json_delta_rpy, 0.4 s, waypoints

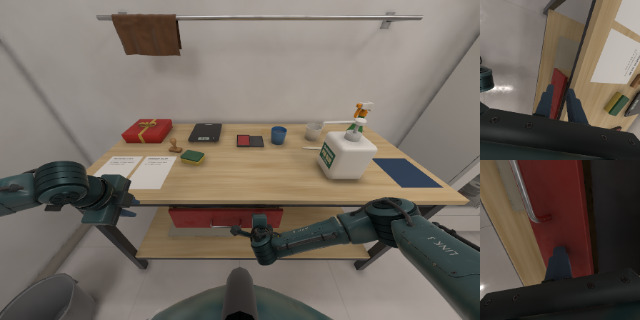R 473 -65 626, 78 1 -62, 62 0 78, 0. L 395 312 821, 40 1 -92, 92 0 40, 24. Base. Head 0 38. Camera 115 0 1217, 79 0 -62, 0 -100 0

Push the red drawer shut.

{"right": {"rotation": {"roll": 0.1, "pitch": -0.2, "yaw": 0.0}}, "left": {"position": {"x": 0.4, "y": 0.0, "z": -0.1}}, "base": {"forward": 0.0, "left": -0.1, "turn_left": 0.0}}
